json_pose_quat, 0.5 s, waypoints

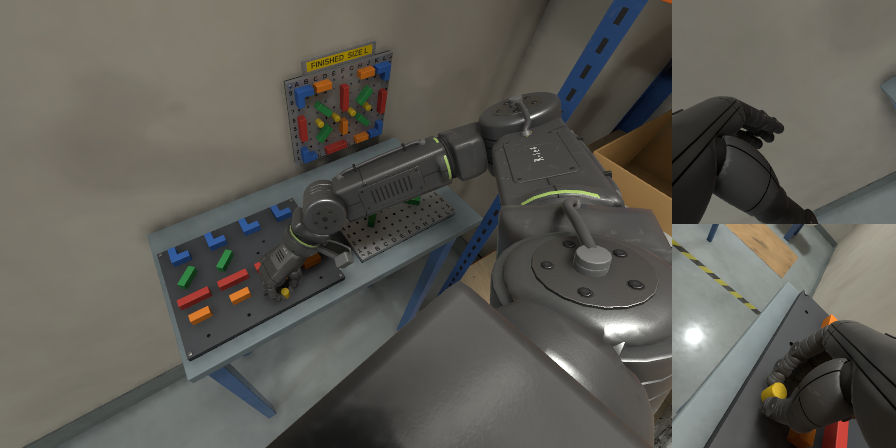R 379 -138 914, -1 0 -100, 14 99 0, 7, tips 13 30 104, 20 50 105, 5 49 105, -8 34 53, -17 33 48. L 461 220 1208, 0 0 -100, -100 0 0, 81, tips 13 10 103, 18 -89 104, 3 -90 105, -11 -90 102, -24 -88 86. Base. Head -38 53. Camera 112 -46 1480, 47 -38 -80, -62 -78 0
{"right": {"position": [0.379, -0.138, 0.914], "rotation": [0.003, -0.073, -0.997, 0.001], "gripper": 0.007, "thumb": [0.013, 0.030, 0.104], "index": [0.020, 0.050, 0.105], "middle": [0.005, 0.049, 0.105], "ring": [-0.008, 0.034, 0.053], "little": [-0.017, 0.033, 0.048]}, "left": {"position": [0.461, 0.220, 1.208], "rotation": [0.001, 0.707, -0.707, -0.001], "gripper": 0.081, "thumb": [0.013, 0.010, 0.103], "index": [0.018, -0.089, 0.104], "middle": [0.003, -0.090, 0.105], "ring": [-0.011, -0.090, 0.102], "little": [-0.024, -0.088, 0.086]}, "base": [0.000, 0.000, 0.000], "head": [-0.672, 0.924]}

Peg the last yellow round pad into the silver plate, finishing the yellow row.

{"right": {"position": [0.387, -0.166, 0.952], "gripper": 0.000, "thumb": [0.014, 0.042, 0.100], "index": [0.019, 0.045, 0.103], "middle": [0.005, 0.042, 0.102], "ring": [-0.008, 0.034, 0.050], "little": [-0.017, 0.033, 0.045]}, "left": {"position": [0.460, 0.220, 1.209], "rotation": [0.000, 0.707, -0.707, -0.001]}}
